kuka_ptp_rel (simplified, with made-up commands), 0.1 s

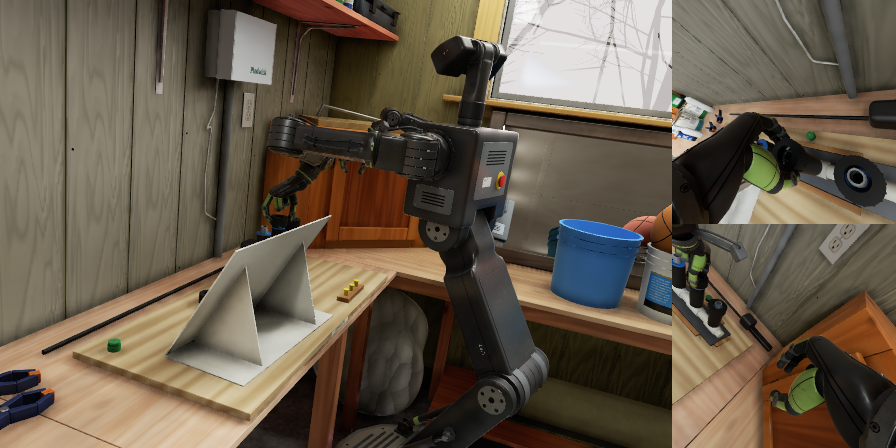R joints 86 57 -74 105 82 -67 15, 518 -207 330, 0 0 -100, 83 56 0, 35, tips 15 22 124, 24 72 126, 6 72 126, -10 40 66, -22 39 60. L joints 91 26 -105 98 61 -101 133, 508 156 197, 0 0 -100, -51 -86 0, 45, tips 15 -16 125, 24 -77 125, 7 -76 125, -10 -43 56, -22 -42 50. Torso joints 458. Base. Camera -572 1315 584, 58 -78 -24, -78 -62 12

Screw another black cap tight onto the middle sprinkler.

R: GRIP(34.4)
L: PTP_REL {A1 -0.19, A2 -0.01, A3 -0.10, A4 -0.12, A5 -0.18, A6 0.16, A7 0.01}
L: GRIP(30.1)
